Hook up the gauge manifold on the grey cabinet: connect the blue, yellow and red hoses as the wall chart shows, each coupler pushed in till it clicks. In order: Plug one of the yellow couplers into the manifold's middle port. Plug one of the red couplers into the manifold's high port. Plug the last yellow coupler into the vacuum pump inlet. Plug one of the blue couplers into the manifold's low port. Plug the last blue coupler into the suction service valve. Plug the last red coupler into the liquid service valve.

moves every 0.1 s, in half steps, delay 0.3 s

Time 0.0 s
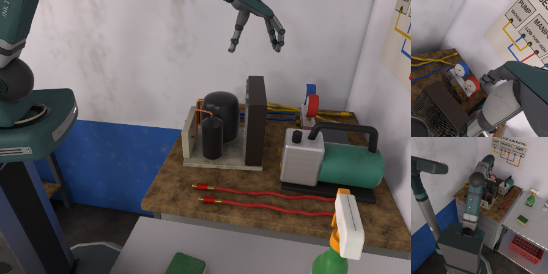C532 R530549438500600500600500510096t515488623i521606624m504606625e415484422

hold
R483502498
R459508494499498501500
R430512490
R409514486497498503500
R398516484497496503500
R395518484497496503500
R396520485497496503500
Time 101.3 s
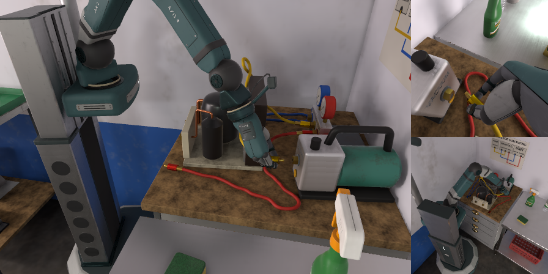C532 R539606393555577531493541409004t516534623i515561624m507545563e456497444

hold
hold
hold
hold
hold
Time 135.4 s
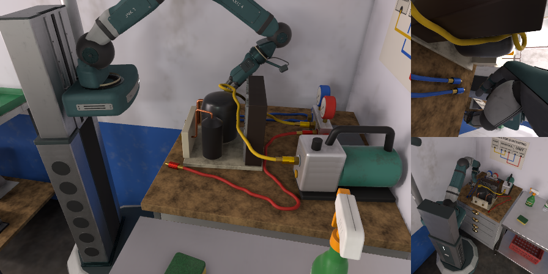C532 R519604483466580549426509434021t515522624i515571625m506544574e481512478

R500512497499502499500
hold
hold
R496512493499502501500
R494524486499504501500
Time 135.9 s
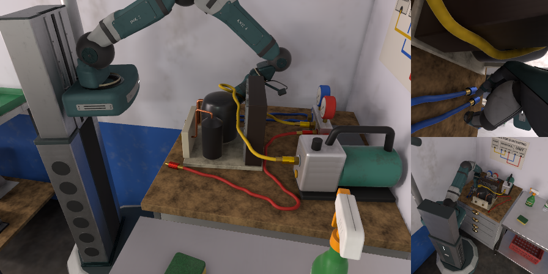C532 R519615480466580549422505437021t515522624i515571625m506544574e484517476

R495530485500504500500
R497530489500502500500
R498526493500502500500
R500520500500500500500
R502512516501494501500
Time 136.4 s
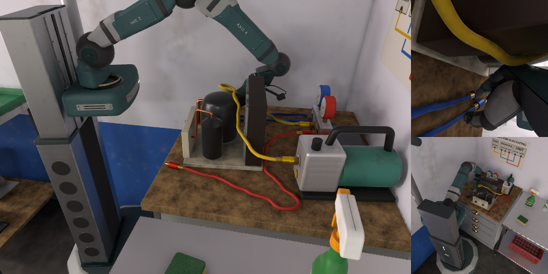C532 R518620478467580549421505439021t515522624i515571625m506544574e486520475

R505504532504488501500t501497500i500503500
R508500541504486501500
R510500542504486501500
R510500542506486503500
R511500541506486503500t500499500
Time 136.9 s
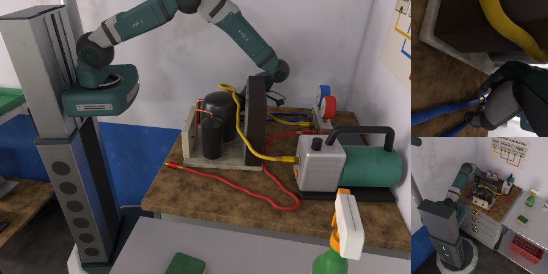C532 R518623482464579549424505436023t515521624i515573625m506544574e487523478

R508500538504486504500
R505498532503490503500
R493486513
R481472494
R473466488
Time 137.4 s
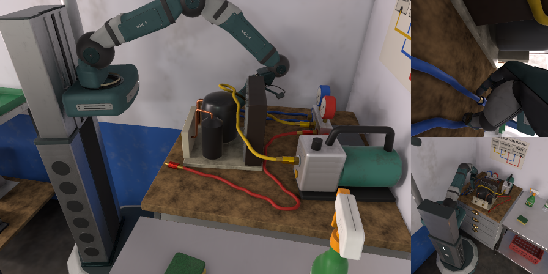C532 R520623493455576547432505427025t516519624i515574625m506544574e489527485

R470468494
R482480499
hold
R500500500
hold
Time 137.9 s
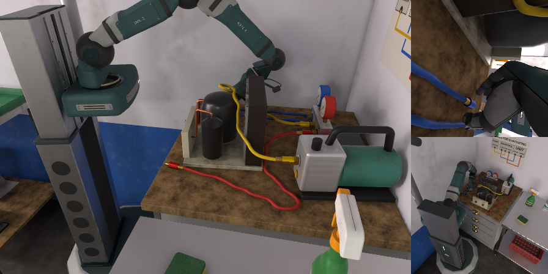C532 R515616492455576547433506426025t516519624i515574625m506544574e485518485

R497502500501498501500
R493510502504494507500t500506500i501493499m500500499
R489518503507492512500t500502500i500498500m500499500
R485526505509492514500t500508499i500492499m500500499
R486530503507494510500t499499500i499502500m500500501
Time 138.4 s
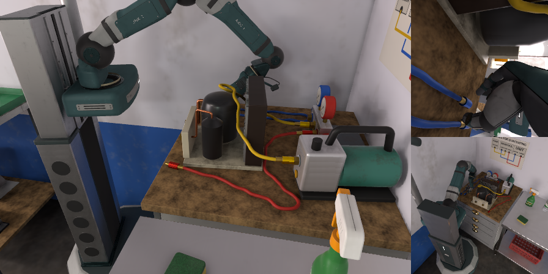C532 R514616493454575547433506426025t516519624i515574625m506544574e485519485

R487528502504496504500
R493520502501498501500
R496512502
hold
Rm500500499
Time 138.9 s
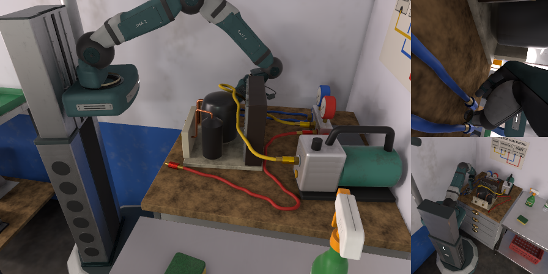C532 R511623493445568548437505422020t515523624i515571625m507544575e488525486

hold
Rt500504500i500496500
hold
Ri500496500
Rt500503500i500496500
Rt500503500i500496500
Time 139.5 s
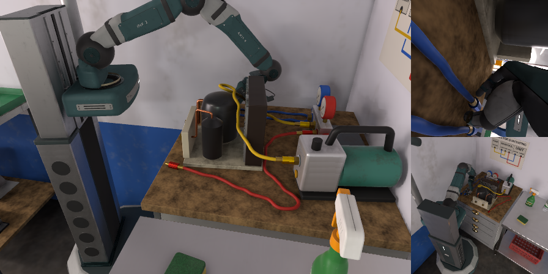C532 R510624494445568548437505422018t515524624i515570625m507544574e488525486

Ri500496500
Rt500503500i500496500
Rt500503500i500496500
Rt500503500i500496500
Rt501504499i501495499
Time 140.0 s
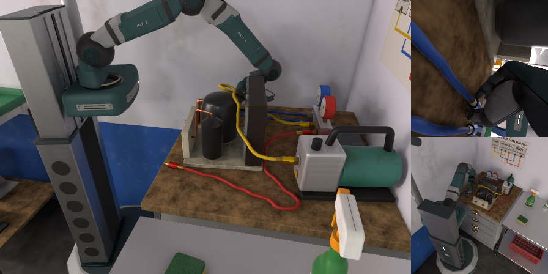C532 R510624494445568548437505422011t515528624i515564625m507544574e488525486

Rt502517495i503484494m500500498
Rt503528489i505473488m500500497
Rt503531487i505472486m500500497
Ri505471486m500500497
Rt503530487m500500497
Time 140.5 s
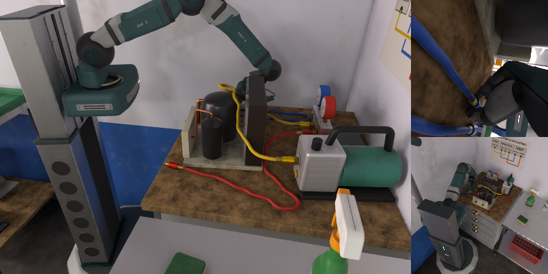C532 R510624494445568548437505422006t516531624i516560625m507544572e488525486

Rm500500497
Rm500500497
hold
Rm500500497
hold
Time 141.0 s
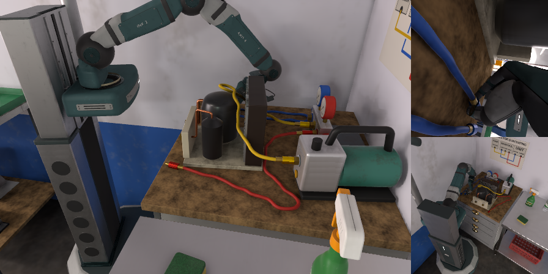C532 R510624494445568548437505422005t515532623i516560625m507544567e488525486

Rm500500497
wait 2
R503474500504498496500
R507446501508496491500
R511434502512492484500t504529487m500501499
R514440505518488478500
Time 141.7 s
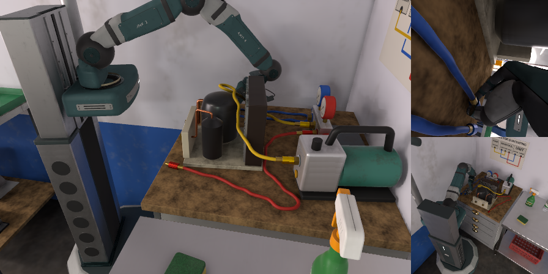C532 R510623494445568548437505422005t515532623i516560625m507544563e487523486

R519442506520484475500
R520442508519484474500
R520442508518482475500
R519444506518482475500
R520444505516482474500
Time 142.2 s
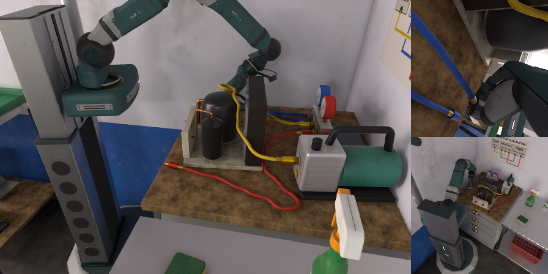C532 R514608495452570553449526418005t517533623i516560625m507545562e478508485

R519444506515482473500
R520442508515480473500
R520444508513478474500t500527488
R520444508512478473500
R519444506512478473500
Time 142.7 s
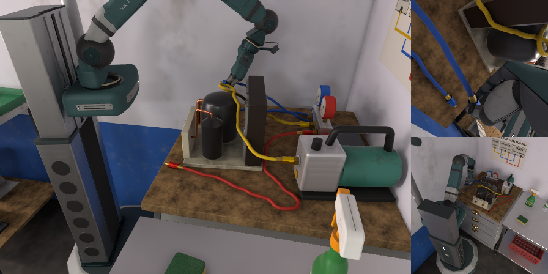C532 R520593497460572556471548417005t519534623i516561625m507545562e467496484

R519444506509478473500
R519444506509478473500
R516446501509476476500
R507450493508472480500t498527489i506470485
R489466468507470490500
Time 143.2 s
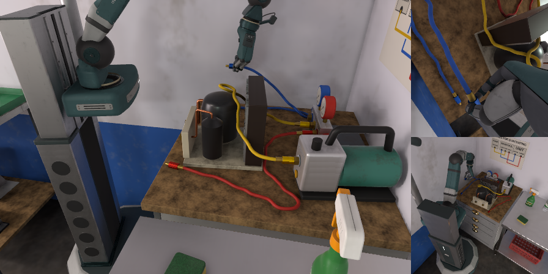C532 R525579499466575556501560420004t519534623i516560625m507545562e456488483

R467484444507468501500
R458492431509468508500
R455494431510466510500
R458494433512466508500
R465496440511466505500
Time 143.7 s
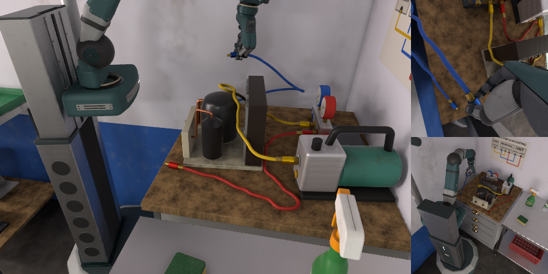C532 R523570493461575553525564428004t519534623i516560625m507545562e449484480

R492498459510466501500t497527488
R515500478508466494500
R531504490507466490500
R534504493507466490500
R535504492505466491500
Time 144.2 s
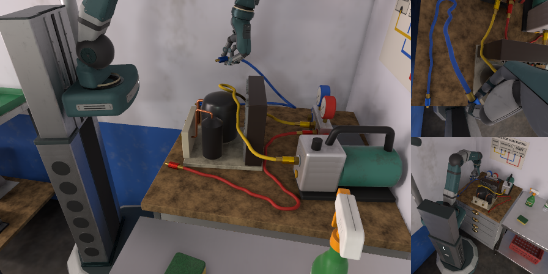C532 R515568476440568543543572446004t518534623i516560625m507545562e447483474

R535504489504466490500
R535504489504466490500
R532504489504466490500
R534504490502464489500
R532504492502464489500
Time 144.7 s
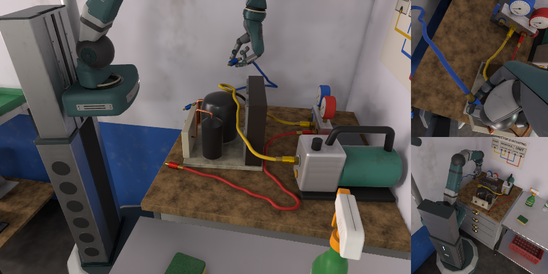C532 R524570474435571527563570466004t517534623i516560625m507545562e454486474

R532502492501466490500
R531502490501466490500
R531504490501466490500
R532504492501464490500
R532504492500464492500t498527488i506469484
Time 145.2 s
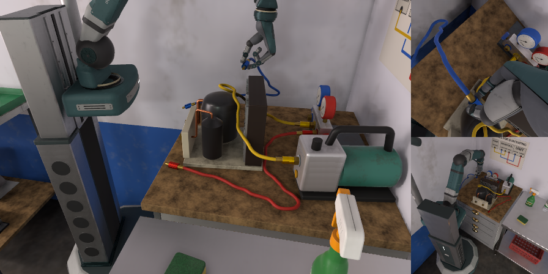C532 R532571471436576508576564490004t517534623i516560625m507545562e458489473

R532502492498466490500
R529504492498466490500
R529504492498466490500
R529504492497464492500
R532504492497464492500
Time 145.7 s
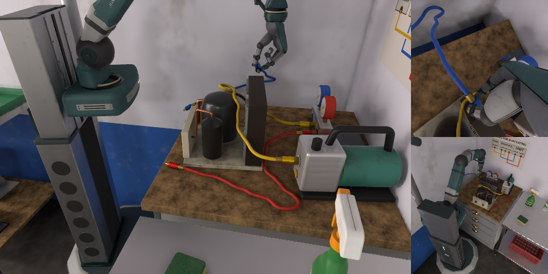C532 R541572468443582488580558515004t515534623i516560625m507545562e462492473

R532504492495466490500
R529504492495466490500
R529504492495466490500
R529504492494464492500
R529504492494464492500t503526489
